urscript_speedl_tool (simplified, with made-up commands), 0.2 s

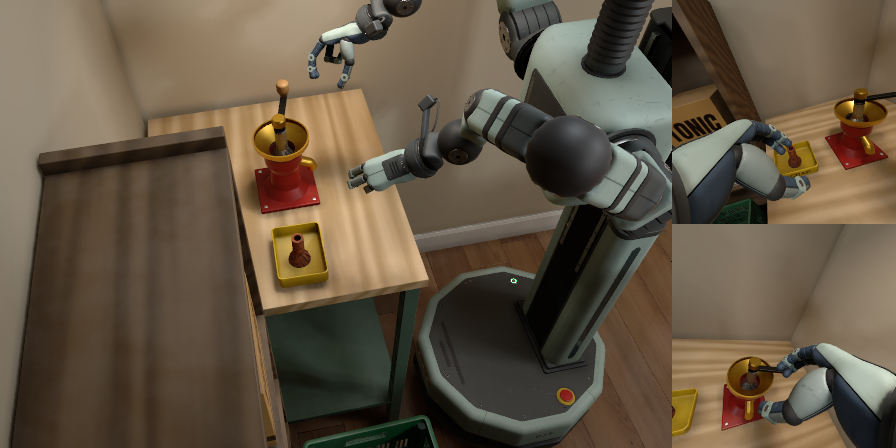R -29 743 939, -25 88 -41, -86 -1 51, 44, tips 13 11 104, 20 68 105, 6 68 105, -9 34 55. L 44 809 749, -24 82 51, 91 1 41, 42, tips 13 -12 104, 20 -66 105, 5 -66 105, -9 -34 55. Base. Camera 1833, -1 78 62, 100 2 0

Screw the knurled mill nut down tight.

halt
